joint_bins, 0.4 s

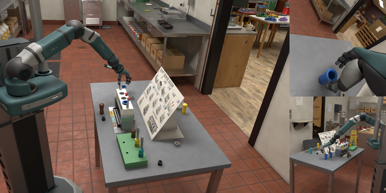R joints -89 59 79 5 0, 57 693 933, 0 1 -100, 2 100 1, 55, tips 15 12 125, 21 82 125, 4 82 125. Torso joints 748. Base. Camera 1157 -431 1714, -55 68 -49, 75 65 7

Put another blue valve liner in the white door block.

128 133 126 125 128 141 128 127 127 128 128 128 128 128 128 128 128 128 128
